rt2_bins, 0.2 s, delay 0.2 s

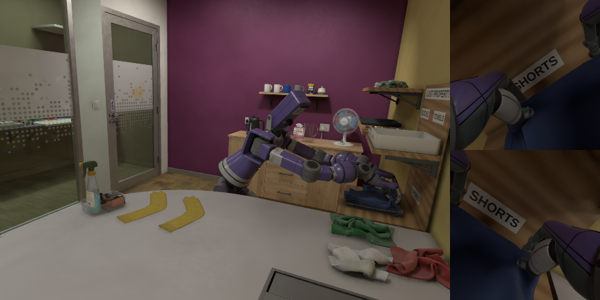R 811 -76 70, 39 0 -92, 92 -1 39, 1, tips 20 44 122, 21 61 127, 5 58 125, -12 51 122. L 813 97 72, 39 -1 -92, -92 2 -39, 0, tips 21 -43 123, 19 -60 126, 5 -54 125, -13 -49 121. Base. Camera 562 -1684 617, -41 88 -22, 90 43 4

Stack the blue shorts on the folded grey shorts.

0 131 128 125 129 133 127 255 128 128 128 128 128 128 128 128 128 128 128 128 132 128 124 127 133 127 255 128 128 128 128 128 128 128 128 128 128 128 128 128 128 128
